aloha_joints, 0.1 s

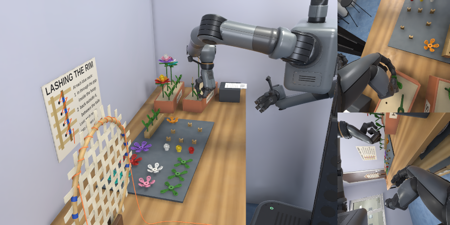R joints -43 15 -10 111 -75 83 -160, 217 -57 941, -34 83 44, 64 55 -53, 50, tips 17 13 124, 27 79 125, 6 80 125, -16 80 121. L joints 100 43 -105 90 -76 70 37, 525 41 955, 54 -15 -82, 73 -39 56, 0, tips 17 -34 108, 25 -55 110, 6 -44 67, -13 -41 60. Torso joints 683. Base. Camera -25 1328 1491, 45 -79 -41, -88 -47 -5
[1.738, 0.745, -1.830, 1.565, -1.318, 1.225, 0.637, 0.00, 0.017, -0.034, 0.108, 0.025, -0.055, 0.110, 0.006, -0.044, 0.067, -0.013, -0.041, 0.060, -0.756, 0.267, -0.177, 1.934, -1.314, 1.441, -2.796, 0.52, 0.017, 0.013, 0.124, 0.027, 0.079, 0.125, 0.006, 0.080, 0.125, -0.016, 0.080, 0.121, 0.683, 0.000, 0.000, 0.000]

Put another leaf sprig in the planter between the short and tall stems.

[1.738, 0.745, -1.831, 1.565, -1.318, 1.225, 0.638, 0.08, 0.017, -0.030, 0.108, 0.026, -0.063, 0.110, 0.006, -0.044, 0.072, -0.013, -0.040, 0.064, -0.756, 0.267, -0.177, 1.934, -1.314, 1.441, -2.797, 0.52, 0.017, 0.013, 0.124, 0.027, 0.079, 0.125, 0.006, 0.081, 0.125, -0.016, 0.080, 0.121, 0.683, 0.000, 0.000, 0.000]
